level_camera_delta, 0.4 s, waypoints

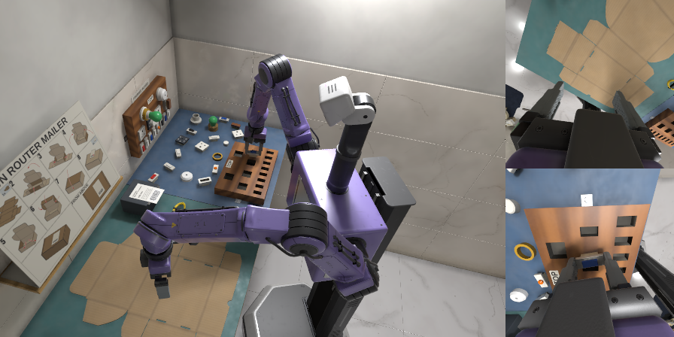R 83 1079 1236, 0 100 0, 100 0 -9, 51. L -171 888 493, 0 100 0, -18 0 98, 94. Base. Camera 1162, 5 69 72, 100 -7 0

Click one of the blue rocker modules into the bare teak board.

R572501507500518499490 L500500499 B500500500
